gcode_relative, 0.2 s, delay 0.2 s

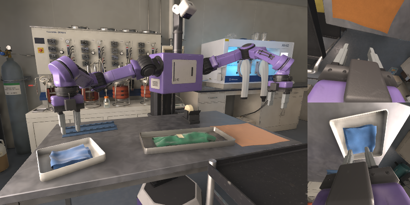R 307 -685 117, 0 0 -100, 13 -99 0, 37. L 546 278 142, 0 0 -100, -97 23 0, 62. Base. Camera 952 -720 330, -84 50 -20, 51 86 0

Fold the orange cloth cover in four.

T1 G91 G1 X3.6 Y43.6 Z2.3 A-0.1 B0.3 C3.0 S39.7
T2 G91 G1 X-0.8 Y-1.8 Z-0.7
